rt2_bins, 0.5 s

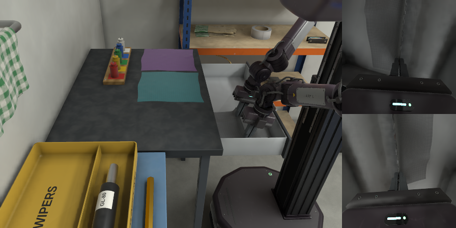R 175 -136 704, 25 0 -97, 97 -1 25, 3. L 177 14 703, 26 0 -97, -97 0 -26, 3. Base. Camera 520 855 1422, -4 -81 -58, -100 4 1

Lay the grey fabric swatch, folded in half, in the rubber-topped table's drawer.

0 127 129 127 128 128 128 214 127 128 127 128 128 127 214 128 128 128
